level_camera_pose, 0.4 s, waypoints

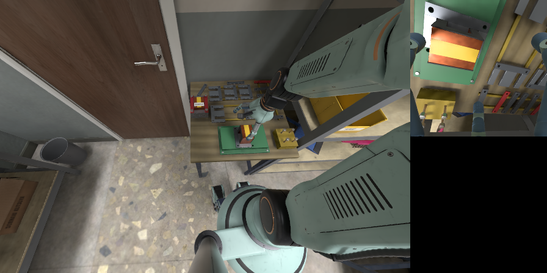R 195 515 313, -9 98 15, 16 -13 98, 137, tips 0 -76 147, 66 38 147, -67 38 147. Base. Camera 1492, 0 91 42, 100 0 0
R549629328491598515516487598137t500500500i500500500m500500500 B500500500

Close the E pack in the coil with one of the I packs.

R556627338504599513556487582137i499500500m499500500
